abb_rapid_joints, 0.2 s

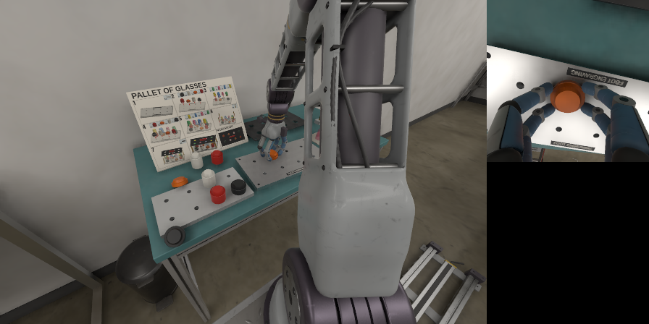R joints 29 27 109 0 44 51, 748 -255 29, 0 0 -100, 17 -99 0, 43, tips 19 -29 146, 18 29 146, -18 28 146, -18 -29 146. Torso joints 369. Base. Camera 300 146 467, 66 -39 -64, -51 -86 0
MoveAbsJ [29.4,27.1,109.0,-0.1,44.0,50.8], vmax, fine, tool0;
g_MoveTo 42.5;
Set_thumb [19.1,-29.4,146.2];
Set_index [18.4,29.1,146.2];
Set_middle [-18.4,28.4,146.0];
Set_ring [-18.4,-29.0,146.2];
Set_torso [368.8];
Set_base [0.0,0.0,0.0];

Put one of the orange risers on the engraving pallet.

MoveAbsJ [29.2,26.2,108.6,-0.1,45.3,50.5], vmax, fine, tool0;
g_MoveTo 47.0;
Set_thumb [19.1,-32.4,146.2];
Set_index [18.4,32.1,146.2];
Set_middle [-18.4,31.4,146.0];
Set_ring [-18.4,-32.0,146.2];
